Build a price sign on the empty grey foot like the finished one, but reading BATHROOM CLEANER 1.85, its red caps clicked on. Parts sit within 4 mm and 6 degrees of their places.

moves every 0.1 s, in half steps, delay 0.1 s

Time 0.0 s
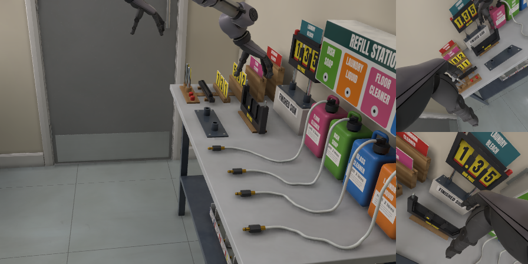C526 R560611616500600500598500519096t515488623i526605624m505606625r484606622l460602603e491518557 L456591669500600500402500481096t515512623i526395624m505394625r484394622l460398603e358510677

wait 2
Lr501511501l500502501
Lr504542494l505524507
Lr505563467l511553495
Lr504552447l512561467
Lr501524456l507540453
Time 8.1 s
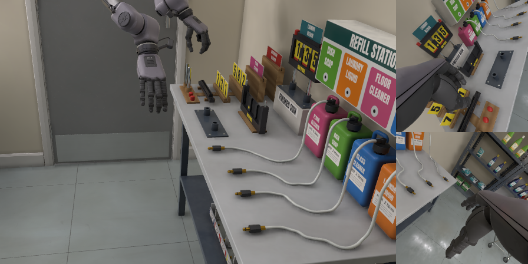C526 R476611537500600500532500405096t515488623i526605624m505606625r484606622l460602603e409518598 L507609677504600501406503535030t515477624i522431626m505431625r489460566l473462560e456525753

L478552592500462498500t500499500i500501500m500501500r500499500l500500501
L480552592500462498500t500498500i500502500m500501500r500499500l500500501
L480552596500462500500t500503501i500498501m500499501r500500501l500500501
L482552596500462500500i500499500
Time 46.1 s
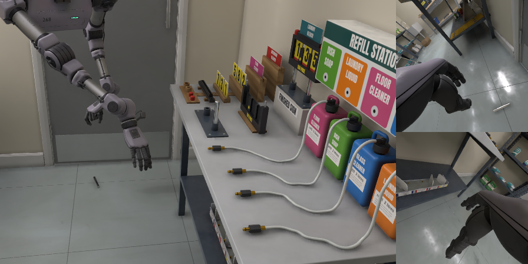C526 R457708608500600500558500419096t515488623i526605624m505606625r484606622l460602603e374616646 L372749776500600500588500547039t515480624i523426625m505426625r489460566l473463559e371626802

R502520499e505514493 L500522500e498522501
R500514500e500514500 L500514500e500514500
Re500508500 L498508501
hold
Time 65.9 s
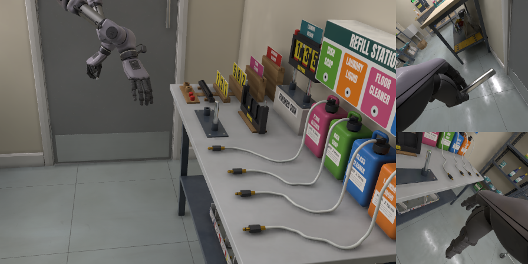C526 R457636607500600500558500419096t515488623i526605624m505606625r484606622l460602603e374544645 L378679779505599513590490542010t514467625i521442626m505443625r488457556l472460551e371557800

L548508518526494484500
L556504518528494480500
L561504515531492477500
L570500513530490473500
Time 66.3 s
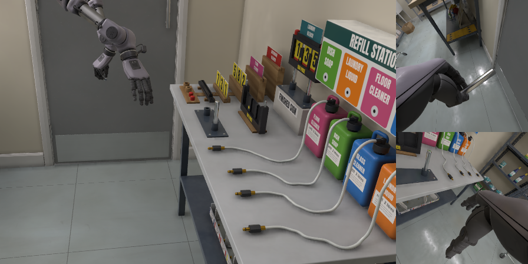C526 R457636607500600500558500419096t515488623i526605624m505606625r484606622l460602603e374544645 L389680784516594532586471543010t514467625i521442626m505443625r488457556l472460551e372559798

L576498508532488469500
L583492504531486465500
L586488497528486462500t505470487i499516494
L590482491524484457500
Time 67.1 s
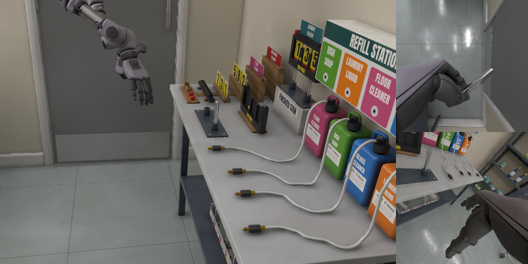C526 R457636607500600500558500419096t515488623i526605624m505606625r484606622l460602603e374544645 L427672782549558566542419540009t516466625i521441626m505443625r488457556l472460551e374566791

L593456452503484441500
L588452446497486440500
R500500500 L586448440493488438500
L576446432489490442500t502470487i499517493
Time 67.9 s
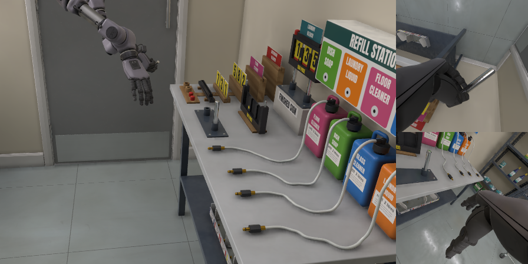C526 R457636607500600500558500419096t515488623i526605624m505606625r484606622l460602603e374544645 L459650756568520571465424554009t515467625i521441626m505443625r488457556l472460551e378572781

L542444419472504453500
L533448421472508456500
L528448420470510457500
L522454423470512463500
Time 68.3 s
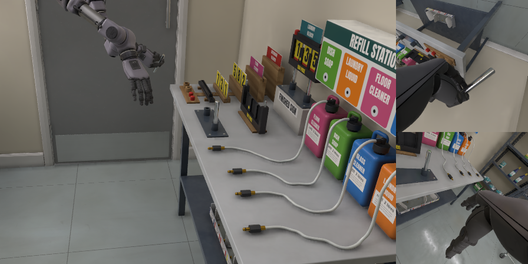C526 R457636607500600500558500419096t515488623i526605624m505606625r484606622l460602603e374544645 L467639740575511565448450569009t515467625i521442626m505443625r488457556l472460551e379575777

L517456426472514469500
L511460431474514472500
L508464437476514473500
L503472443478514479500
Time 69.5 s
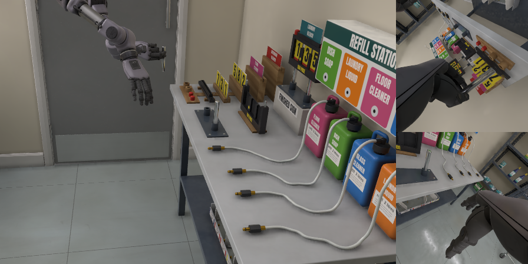C526 R457636607500600500558500419096t515488623i526605624m505606625r484606622l460602603e374544645 L470625714588503547454494588009t515467625i521442626m505443625r488457556l472460551e382577772

hold
E504501
E517501
E539503
E564504
E590506
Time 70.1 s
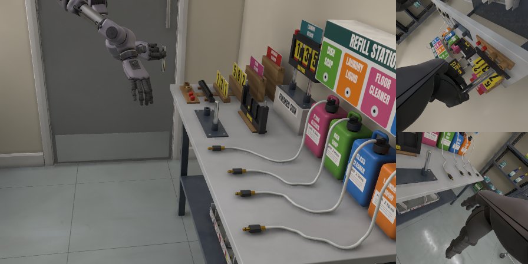C526 R457636607500600500558500419096t515488623i526605624m505606625r484606622l460602603e374544645 L470625714588503547454494588009t515467625i521442626m505443625r488457556l472460551e382577772

E615507
E637508
E655509
E669510
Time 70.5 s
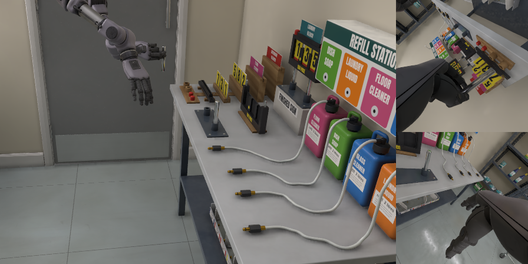C526 R457636607500600500558500419096t515488623i526605624m505606625r484606622l460602603e374544645 L470625714588503547454494588009t515467625i521442626m505443625r488457556l472460551e382577772

E682511
E687511
E690512
E687511
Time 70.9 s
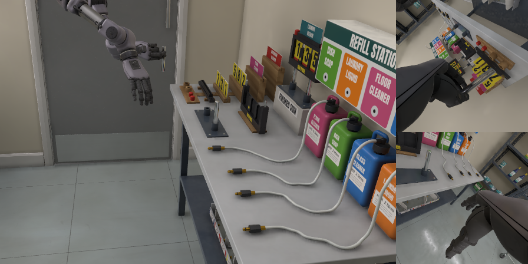C526 R457636607500600500558500419096t515488623i526605624m505606625r484606622l460602603e374544645 L470625714588503547454494588009t515467625i521442626m505443625r488457556l472460551e382577772

E680511
E667510
E650509
E631508
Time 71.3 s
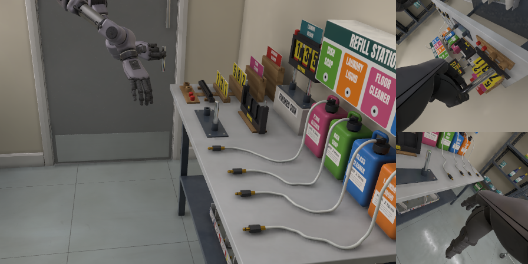C526 R457636607500600500558500419096t515488623i526605624m505606625r484606622l460602603e374544645 L470625714588503547454494588009t515467625i521442626m505443625r488457556l472460551e382577772

E608507
E584505
E556504
hold
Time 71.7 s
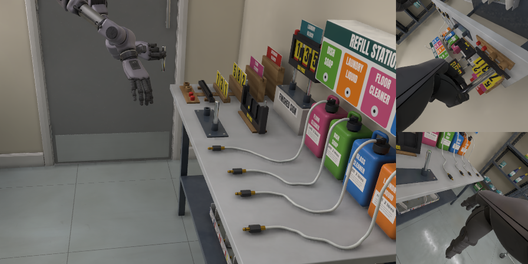C526 R457636607500600500558500419096t515488623i526605624m505606625r484606622l460602603e374544645 L470625714588503547454494588009t515467625i521442626m505443625r488457556l472460551e382577772

hold
hold
hold
hold
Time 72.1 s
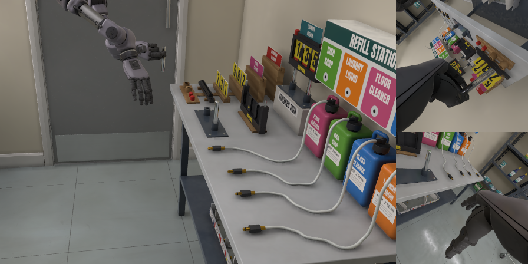C526 R457636607500600500558500419096t515488623i526605624m505606625r484606622l460602603e374544645 L470625714588503547454494588009t515467625i521442626m505443625r488457556l472460551e382577772

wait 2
B502501499
B509505494
B520510487
B532515479
B542519473
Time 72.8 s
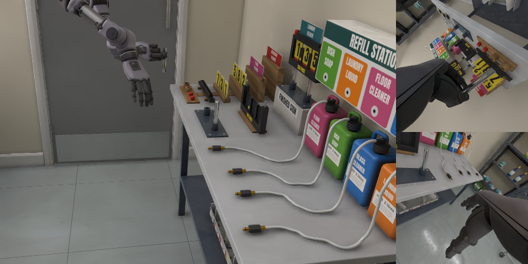C526 R459636603500600500556500417096t515488623i526605624m505606625r484606622l460602603e379544641 L474625709589503545456494589009t515467625i521442626m505443625r488457556l472460551e390577767

B551524467
B557526463
B561528460
B563528459
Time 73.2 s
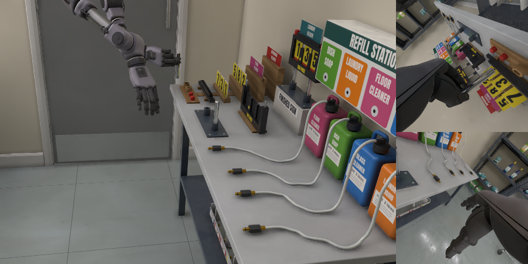C526 R468636581500600500548500412096t515488623i526605624m505606625r484606622l460602603e392544625 L493625685593503536464494593009t515467625i521442626m505443625r488457556l472460551e416577750

B562528460
B560527461
B553525465
B547522469
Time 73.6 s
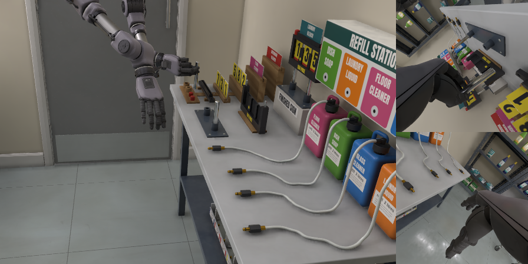C526 R475636554500600500538500408096t515488623i526605624m505606625r484606622l460602603e404544607 L512625655597503525475494597009t515467625i521442626m505443625r488457556l472460551e442577728

B537517476
B526512483
B515507490
hold
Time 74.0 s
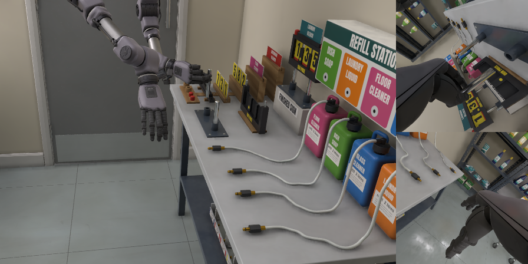C526 R477636538500600500532500405096t515488623i526605624m505606625r484606622l460602603e409544598 L521625636598503519481494598009t515467625i521442626m505443625r488457556l472460551e454577717

hold
hold
hold
hold
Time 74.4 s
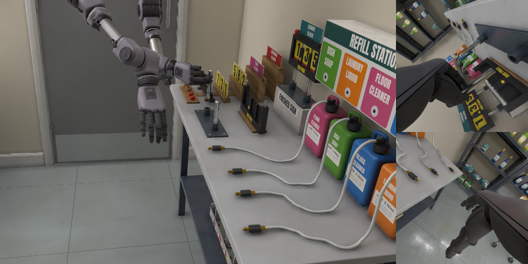C526 R477636538500600500532500405096t515488623i526605624m505606625r484606622l460602603e409544598 L521625636598503519481494598009t515467625i521442626m505443625r488457556l472460551e454577717

hold
hold
L500514502500500498500
L502526502
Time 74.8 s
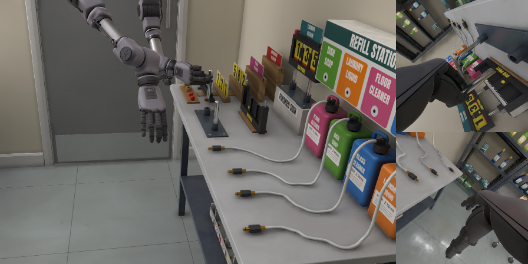C526 R477636538500600500532500405096t515488623i526605624m505606625r484606622l460602603e409544598 L521626636598502519482494598009t515467625i521442626m505443625r488457556l472460551e454578717

L502536502500500496500
L502538502
L502536504500500498500
L502530504500500498500
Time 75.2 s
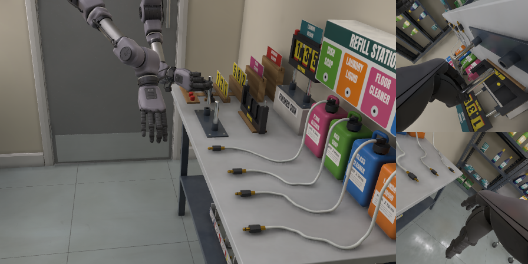C526 R477636538500600500532500405096t515488623i526605624m505606625r484606622l460602603e409544598 L521633637598500519482494598009t515467625i521442626m505443625r488457556l472460551e457579713

L502518502
hold
hold
hold
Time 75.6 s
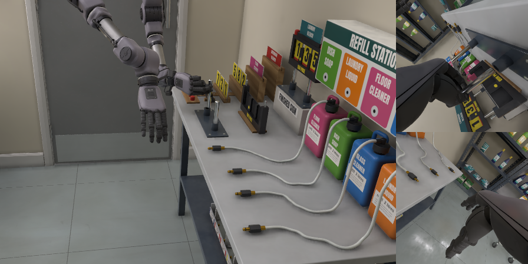C526 R477636538500600500532500405096t515488623i526605624m505606625r484606622l460602603e409544598 L522635637598499519481494598009t515467625i521442626m505443625r488457556l472460551e457580711

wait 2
L500508500
L500514500
L500516500
L500514500
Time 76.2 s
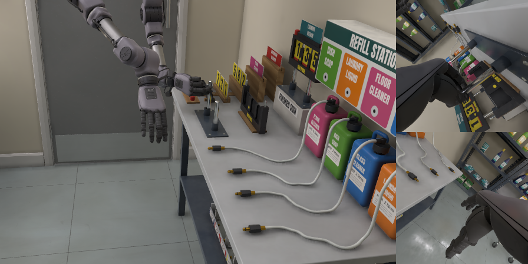C526 R477636538500600500532500405096t515488623i526605624m505606625r484606622l460602603e409544598 L522637637598499519481495598010t514467625i521442626m505443625r488457556l472460551e458580710

L498514502
L496514504502500502500
hold
L496510504
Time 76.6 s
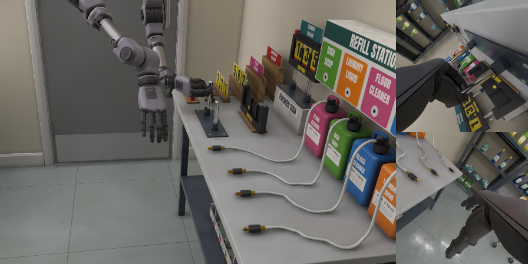C526 R477636538500600500532500405096t515488623i526605624m505606625r484606622l460602603e409544598 L522637636598498519481495598010t512467625i521442626m505443625r488457556l472460551e458580709

hold
L496504504t507469487i499515494
L494498504
L492496504
L492496504
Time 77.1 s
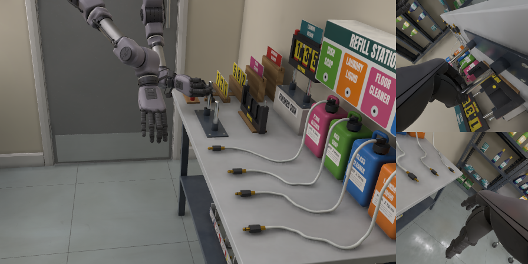C526 R477636538500600500532500405096t515488623i526605624m505606625r484606622l460602603e409544598 L521637637598499519481494598010t513467625i521442626m505443625r488457556l472460551e457580710

L496496502
hold
hold
Lt507469487
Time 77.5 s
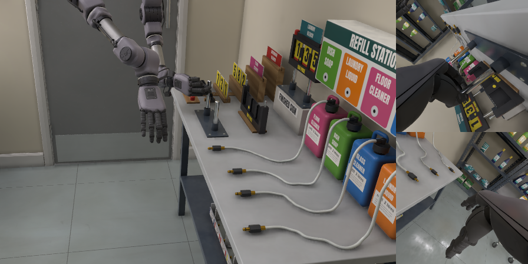C526 R477636538500600500532500405096t515488623i526605624m505606625r484606622l460602603e409544598 L521636637598499519481494598010t513467625i521442626m505443625r488457556l472460551e457580711

hold
L500502500
L500504500
L500506500
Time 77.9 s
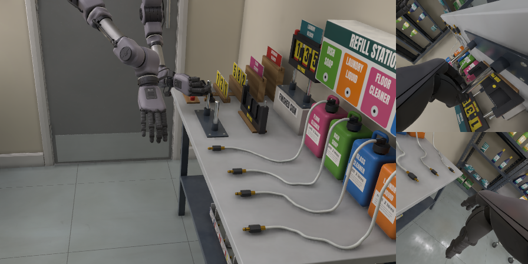C526 R477636538500600500532500405096t515488623i526605624m505606625r484606622l460602603e409544598 L521637637598499519481494598010t515467625i521442626m505444625r488457556l472460551e457580711

L500508500
hold
hold
hold
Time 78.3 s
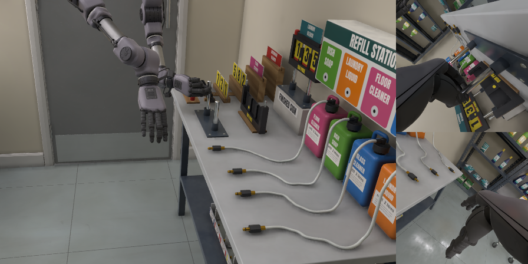C526 R477636538500600500532500405096t515488623i526605624m505606625r484606622l460602603e409544598 L521637637598499519481494598010t514467625i521442626m505443625r488457556l472460551e457580710

L500498502
L500492502
L500492502
hold
hold
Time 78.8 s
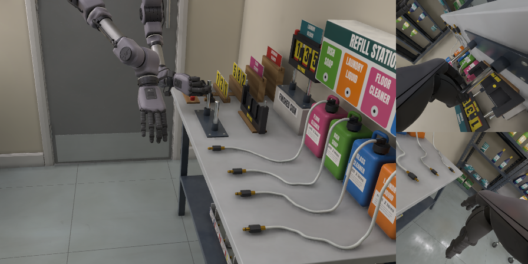C526 R477636538500600500532500405096t515488623i526605624m505606625r484606622l460602603e409544598 L521636637598499519481494598010t515467625i521442626m505444625r488457556l472460551e457580711

hold
hold
R500500500502502500500
R498500502504510498500e500500500
R494502504508520494500
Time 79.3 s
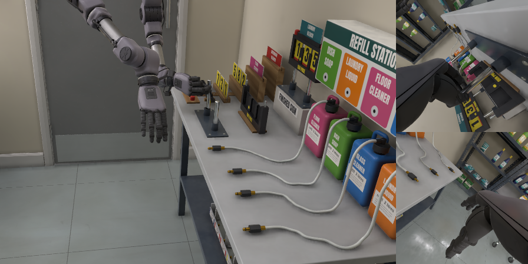C526 R477636538501600501529501404096t515488623i526605624m505606625r484606622l460602603e409544598 L521636637598499519481494598010t515467625i521442626m505444625r488457556l472460551e457580711

R492500504512530490500
R488500506516540488500e498500498
R486500508520550486500e498504502
R482502512522558486500e498504502
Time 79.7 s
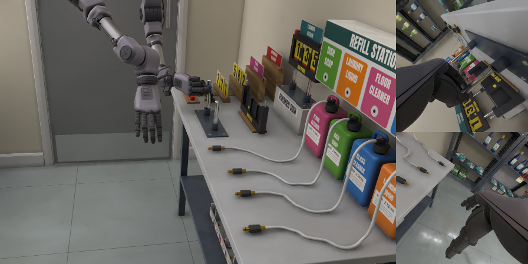C526 R475636540510599511503510401096t515488623i526605624m505606625r484606622l460602603e409543598 L521636637598499519481494598010t515467625i521442626m505444625r488457556l472460551e457580711

R480498510522566486500e500498496 Lt504469487i499516494m500514493
R478494512524574486500e500496494
R476494514522582488500e500496496
R472492516522588490500e500496496
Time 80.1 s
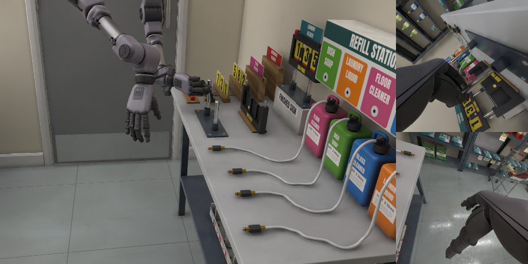C526 R471636542527595517456528414096t515488623i526605624m505606625r484606622l460602603e409542597 L521636637598499519481494598010t515467625i521441626m505443625r488457556l472460551e457580711

R470492518520590492500e500496496
R466488518518592496500e500496496
R464488520514590500500e500496498
R464484524512588504500e500498496
